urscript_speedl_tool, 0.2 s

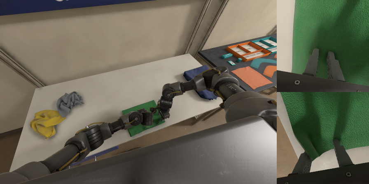R 181 762 300, 3 100 -8, -32 9 94, 43. L 19 757 310, -15 88 45, 29 47 -84, 19. Base. Head -14 54. Camera 1603, 0 81 58, 100 0 0

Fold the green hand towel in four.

speedl(in_tool([0.002, -0.016, 0.007, -0.11, 0.00, -0.01]), a=5) # right
rq_move(140) # right
speedl(in_tool([0.000, 0.000, 0.000, 0.00, 0.00, 0.00]), a=5) # left
rq_move(210) # left
set_base([0.000, 0.000, 0.00])
set_head([0.00, 0.00])
